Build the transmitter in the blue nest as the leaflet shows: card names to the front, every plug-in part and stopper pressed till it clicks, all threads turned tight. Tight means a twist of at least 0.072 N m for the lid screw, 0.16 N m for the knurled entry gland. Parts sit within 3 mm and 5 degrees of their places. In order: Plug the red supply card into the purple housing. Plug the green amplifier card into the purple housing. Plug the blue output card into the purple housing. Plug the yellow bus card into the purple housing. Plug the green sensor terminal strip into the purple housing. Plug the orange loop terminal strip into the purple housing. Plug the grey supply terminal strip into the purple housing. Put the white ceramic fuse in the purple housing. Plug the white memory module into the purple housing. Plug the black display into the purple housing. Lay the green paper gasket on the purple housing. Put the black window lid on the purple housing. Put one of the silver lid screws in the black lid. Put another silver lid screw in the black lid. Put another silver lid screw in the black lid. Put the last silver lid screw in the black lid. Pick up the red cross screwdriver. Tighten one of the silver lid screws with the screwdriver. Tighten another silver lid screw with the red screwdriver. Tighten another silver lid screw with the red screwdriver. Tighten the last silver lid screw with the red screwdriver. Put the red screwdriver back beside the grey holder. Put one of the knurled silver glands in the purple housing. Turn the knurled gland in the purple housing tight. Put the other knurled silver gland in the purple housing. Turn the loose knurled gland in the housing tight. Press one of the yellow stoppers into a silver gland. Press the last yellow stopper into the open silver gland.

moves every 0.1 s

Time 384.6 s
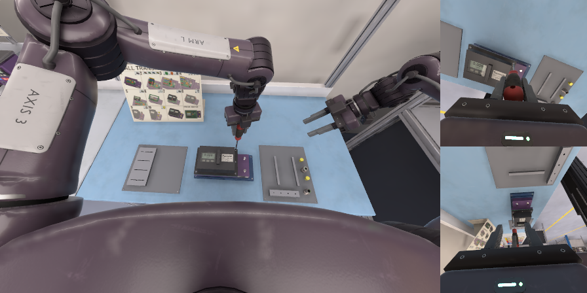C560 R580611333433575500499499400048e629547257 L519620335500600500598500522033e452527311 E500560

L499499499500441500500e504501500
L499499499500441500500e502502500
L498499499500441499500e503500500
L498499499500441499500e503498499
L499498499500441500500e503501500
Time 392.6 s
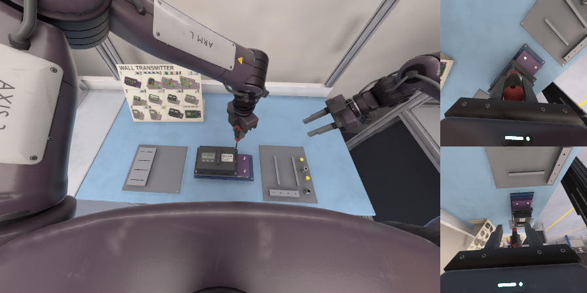C560 R580611333433575500499499400048e629547258 L519621335500600500542500409033e460511302 E500560

L499500499501559500500e503503501
L499500499501559500500e504501500
L499500499500559500500e504503501
L499500499500559500500e503504502
L499500499500555500500e503503501
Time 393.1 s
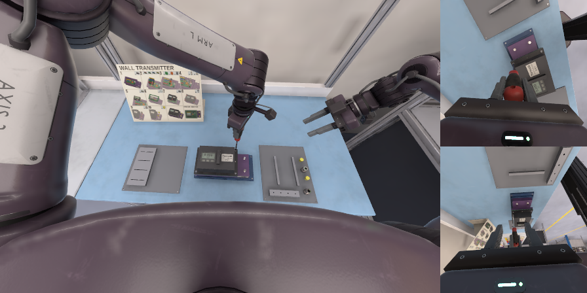C560 R580611333433574500499499400048e629547258 L519622335500600501437501422033e460511302 E500560

L499500499500534500500
hold
hold
L499500499500500500500
hold
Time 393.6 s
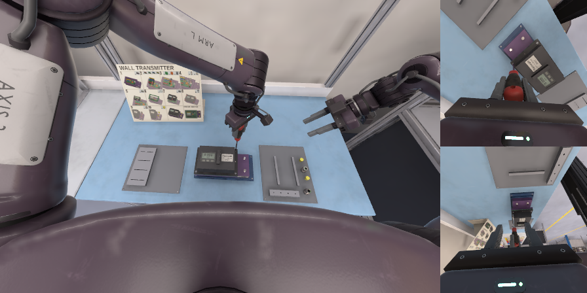C560 R580611333433574500499499400048e629547258 L519622335500600501423500436033e461511302 E500560

L499499499500499500500
L499496499500496500500
L499493499500490500500
L499494498500471499500
L498497498500451499500
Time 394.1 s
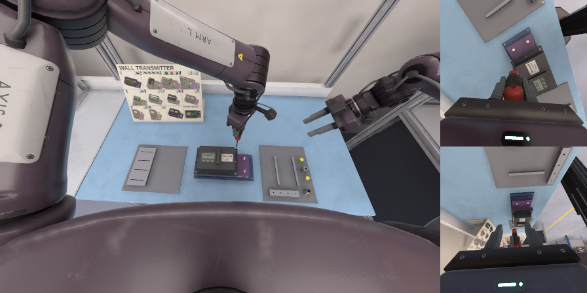C560 R580611333433574500499499400048e629547258 L519620335501600500448501415033e459512303 E500560

L498499499500443500500
L499499499500442500500
L499499498500441500500
L499499498500441500500
L499500498500442500500
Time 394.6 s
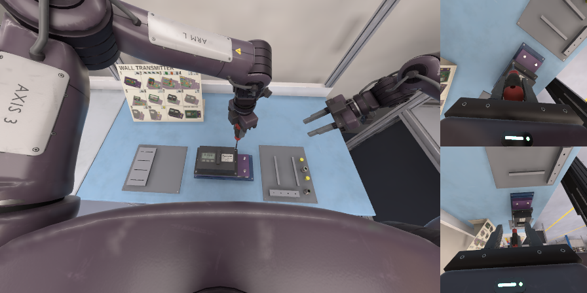C560 R580611333433574500499499400048e629547257 L519620335500600500544500410033e454521308 E500560

L499499499500441499500
L499499499500441499500
L499499498500441500500e502507502
L499499498500442500500e505501500
L499499498500442500500e504501500
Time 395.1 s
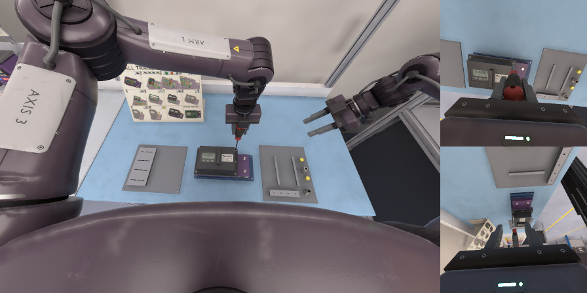C560 R580611333433575500499499400048e629547257 L519620335500600500599500511033e452527310 E500560

L499499499500441500500e504499499
L499499499500441500500e505499499
L499499499500441499500e503501500
L499499499500441499500e502501500
L498499499500441500500e503501500
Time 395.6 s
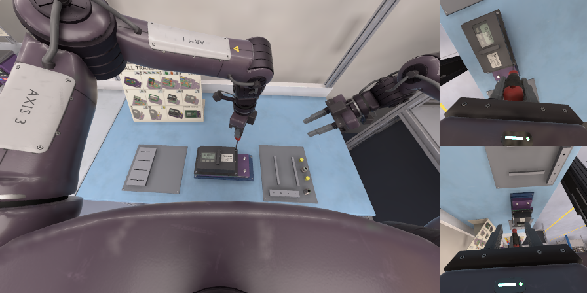C560 R580611333433575500499499400048e629547257 L519620335500600501533499594033e452527310 E500560

L499499499500441500500e504502500
L499499499500441499500e503501500
L499499499500441499500e502501500
L498499499500441499500e502503501
L498500499499446500500
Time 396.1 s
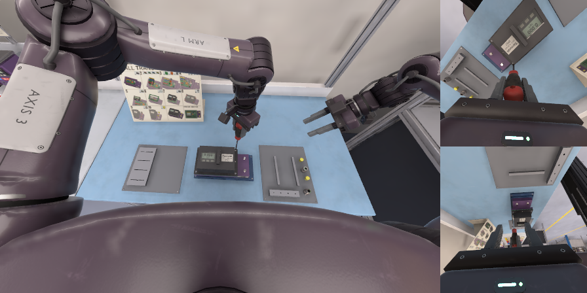C560 R580611333433574500499499400048e629547258 L519620335500600501430499572033e452527311 E500560

L498503499499470500500
L499506498500498500500e504502500
L499505498501527500500e506493497
L499501498501548500500e507487495
L499500498500557500500
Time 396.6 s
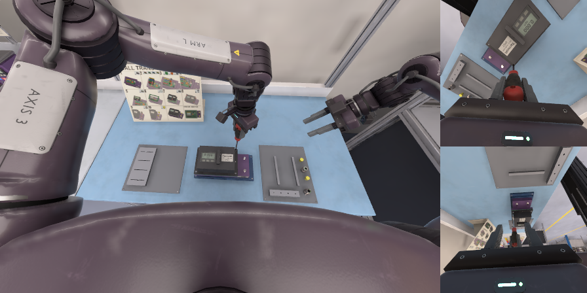C560 R580611333433574500499499400048e629547258 L519622335501600501457500590033e453526310 E500560

L499500498500559500500
L499500498500559501500
L499500498500560501500
L499500498500559500500
L498500498501559500500
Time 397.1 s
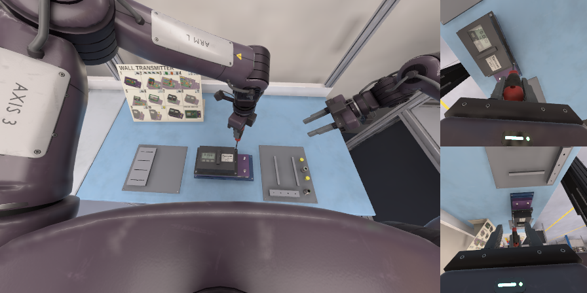C560 R580611333433574500499499400048e629547258 L519622335501600500563499577033e456518307 E500560

L498500498501559500500e513485490
L499500499500559501500
L499500499501559501500e512492493
L498500498501559501500e506498497
L498500499500558500500e502503501
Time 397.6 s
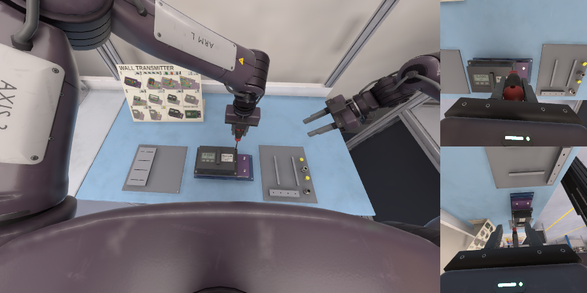C560 R580611333433574500499499400048e629547258 L519622335500600501597500476033e460512303 E500560

L498500499500558500500e501504502
L498500499500559500500e503501500
L498500499500559500500e504500499
L498500499501559500500e503502500
L499500499501559500500e503503501
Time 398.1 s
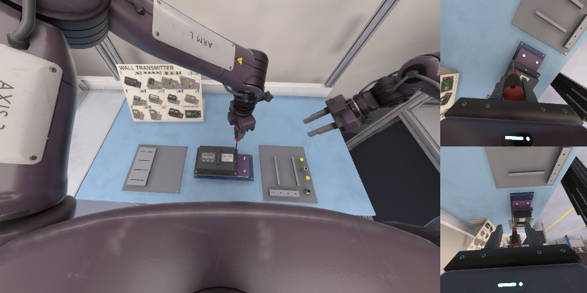C560 R580611333433575500499499400048e629547258 L519622335501600501521501402033e460511302 E500560

L499500500500558501500e504503501
L499500500500558501500e504503501
L498500499500559500500e502502501
L498500499501555500500e501504502
L499500499500534500500
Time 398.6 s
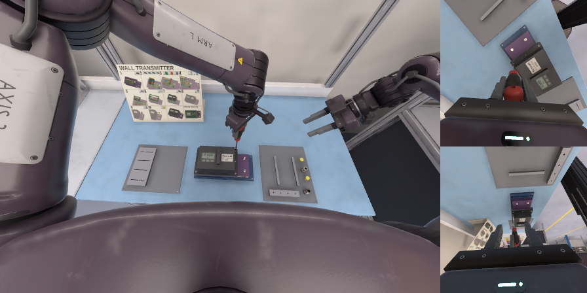C560 R580611333433575500499499400048e629547258 L519622335500600501426501433033e460512302 E500560

L499500499500512500500
hold
hold
L499496499500496500500
L499493499500489500500
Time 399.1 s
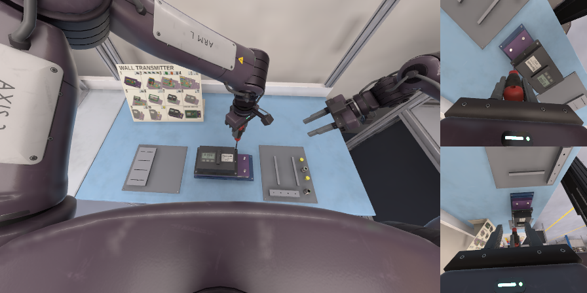C560 R580611333433574500499499400048e629547258 L519621335500600500426500433033e460512302 E500560

L498494499500470500500
L498497498500451499500
L499499498500443499500
L499499499500441500500
L499499499500441500500
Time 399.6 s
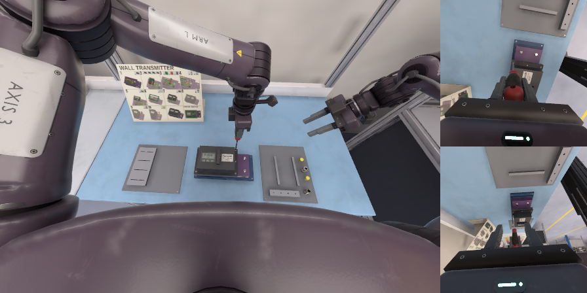C560 R580611333433575500499499400048e629547257 L519620335500600500512500401033e456518306 E500560

L499499498500441499500
L499499498500442499500
L499499499500442500500
L499500498500441500500e502512504
L499500498500441500500e502506502
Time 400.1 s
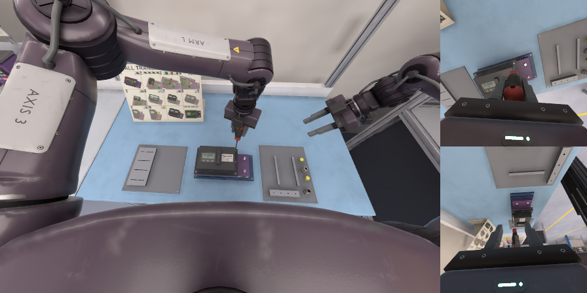C560 R580611333433575500499499400048e629547257 L519620335500600501594500467033e452527310 E500560

L500499499500441499500e503501500
L499499499500441499500e503501500
L499499499500441500500e503502500
L499498499500441500500e504499499
L499499498500441500500e503502500
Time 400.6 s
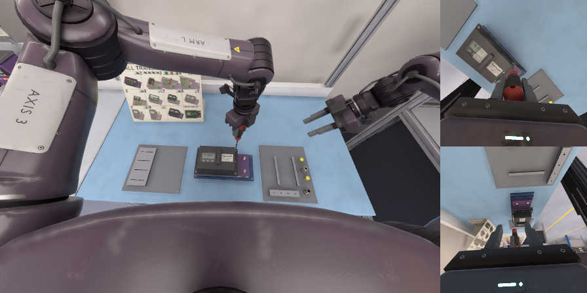C560 R580611333433575500499499400048e629547257 L519620335500600501571499571033e452527310 E500560

L499499499500441499500e502501500
L498499499500441499500e503500500
L498499499499442500500e503501500
L499499499499442499500e504502500
L499499499500441499500e503501500
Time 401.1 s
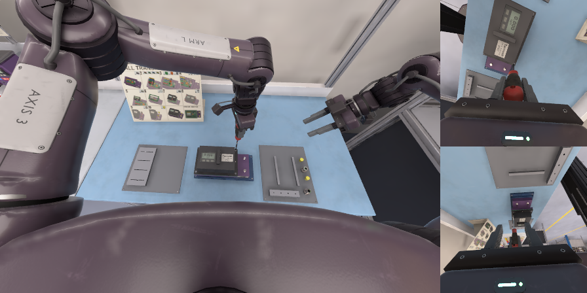C560 R580611333433575500499499400048e629547257 L519620335500600500467500595033e452527311 E500560

L498499499500441500500e502504501
L498500498500445500500
L498503498500469500500
L499506499500498500500
L499505499500527500500
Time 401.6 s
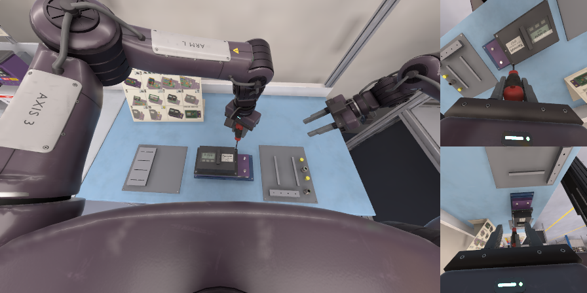C560 R580611333433575500499499400048e629547257 L519622335500600500425500566033e452530311 E500560

L499501498500549500500
L499500498500558500500
L499500498501559500500e509485494
L499500498501559500500
L499500498500559501500
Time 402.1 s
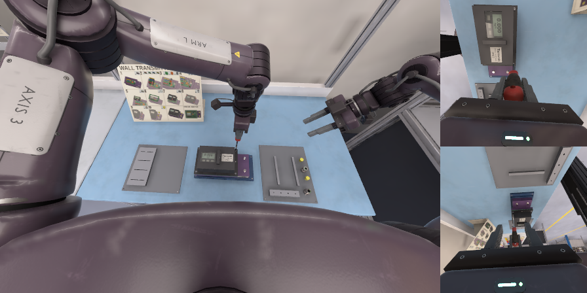C560 R580611333433575500499499400048e629547258 L519622335501600501513499599033e454523309 E500560

L499500498500559501500e512485492
L499500498500559500500
L498500498501559500500e513484490
L498500498501559500500
L498500498500558501500
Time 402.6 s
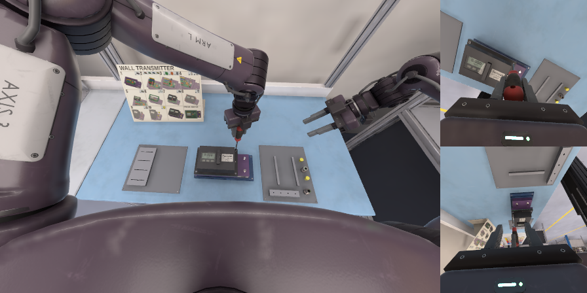C560 R580611333433575500499499400048e629547258 L519622335501600501598499521033e458514304 E500560

L499500499500559501500e509496495
L498500499500559501500e504501499
L498500499501559500500e503503501
L498500499501558500500e502503501
L498500499500558500500e503503501
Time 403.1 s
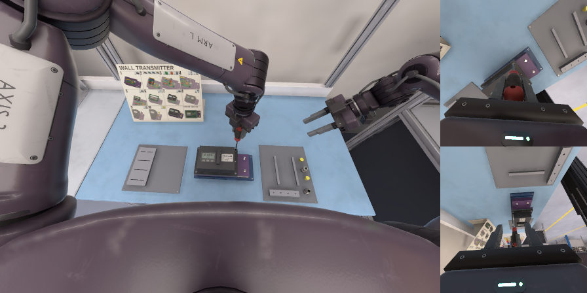C560 R580611333433575500499499400048e629547258 L519622335500600501570500428033e460512302 E500560

L498500500500559500500e503504502
L499500499500559501500e503504502
L499500499501558501500e504502500
L498500499501559500500e503502500
L498500500500559500500e502503501
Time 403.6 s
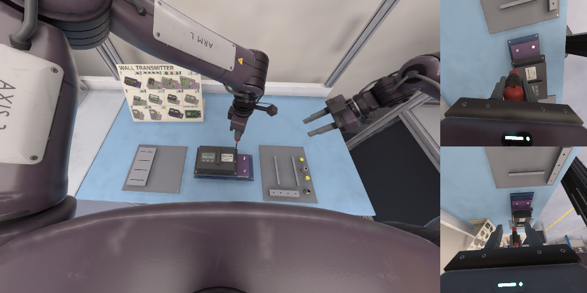C560 R580611333433574500499499400048e629547258 L519622335500600501455501410033e460512302 E500560

L499500500500554500500e503503501
L499500499500534500500
L499500499
L499500499500503500500
hold
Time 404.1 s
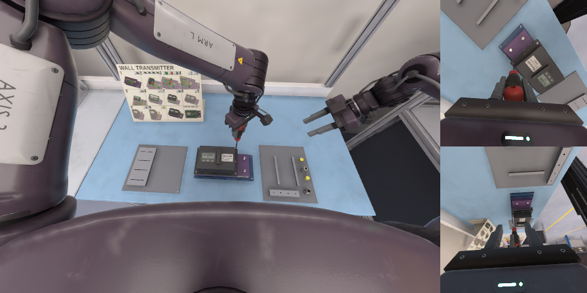C560 R580611333433574500499499400048e629547258 L519622335500600500423500436033e460512302 E500560

hold
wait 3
L499500499501519500500e501505503
L499500499501539500500
L499500499500547500500
L499500499500545500500
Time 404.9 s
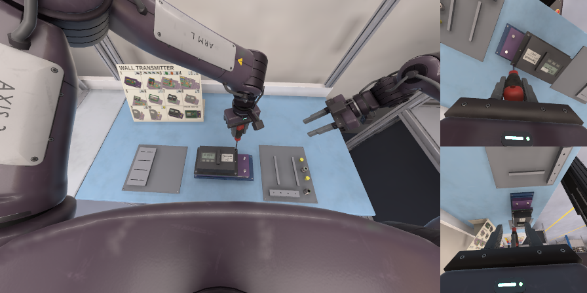C560 R580611333433575500499499400048e629547258 L519622336501600500405501468033e461510301 E500560

L499500498501529500500
hold
L499500499500503500500
hold
L499500499500502500500
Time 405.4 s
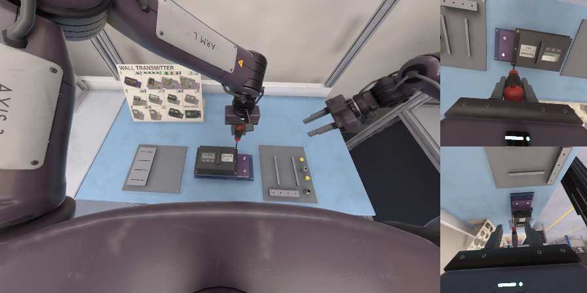C560 R580611333433574500499499400048e629547258 L519622336501600500400501501033e463509300 E500560

hold
hold
L499500499500492500500
L499498499500485500500
L499489499500488500500
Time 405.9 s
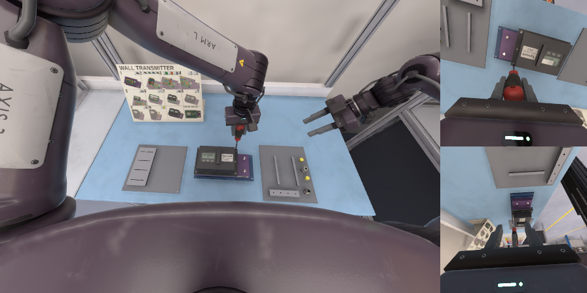C560 R580611333433574500499499400048e629547258 L519621335500600500401500488033e462509300 E500560

L499478499
L497473498500496499500
L497474497500493499500
L495482499500486497500
L494490499499479496500
